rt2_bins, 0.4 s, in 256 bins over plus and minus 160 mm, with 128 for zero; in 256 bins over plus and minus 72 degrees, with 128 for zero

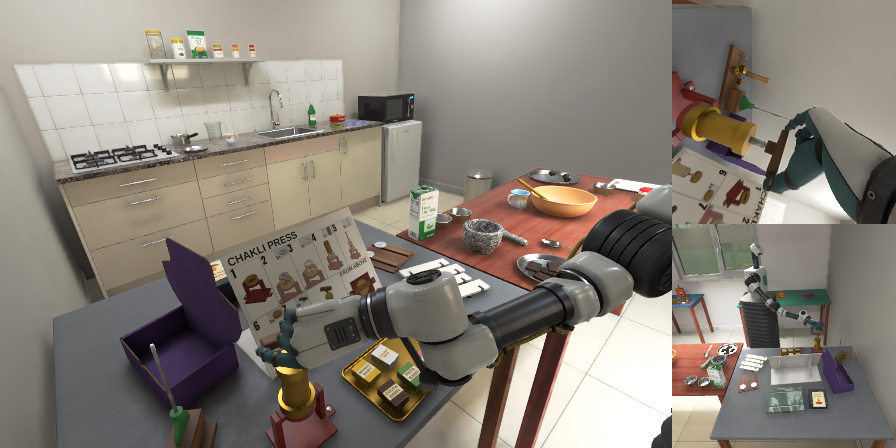R 706 -392 237, 32 -85 -42, 94 35 1, 58, tips 15 -3 124, 15 95 126, 6 44 63, -10 41 57, -22 41 52. Base. Camera 770 -4 594, -33 -85 -41, -93 38 -5

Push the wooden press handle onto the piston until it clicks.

0 127 128 128 128 128 128 142 128 118 128 127 137 128 128 128 128 128 129 128 128 128 128 128 128 128
